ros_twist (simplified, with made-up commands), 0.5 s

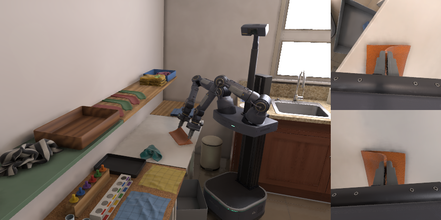R 365 -401 797, 36 -13 -93, -91 19 -37, 3. L 418 -177 797, 39 3 -92, 91 -19 38, 3. Base. Camera 1532 1277 1670, -49 -81 -33, -86 51 1

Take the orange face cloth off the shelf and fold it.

right_twist: {linear: {x: -0.022, y: 0.004, z: -0.042}, angular: {x: 0.00, y: -0.05, z: 0.00}}
right_gripper: {position: 0.000}
left_twist: {linear: {x: -0.023, y: 0.004, z: -0.041}, angular: {x: -0.01, y: -0.06, z: 0.00}}
left_gripper: {position: 0.000}
cmd_vel: {linear: {x: 0.000, y: 0.000}, angular: {z: 0.000}}
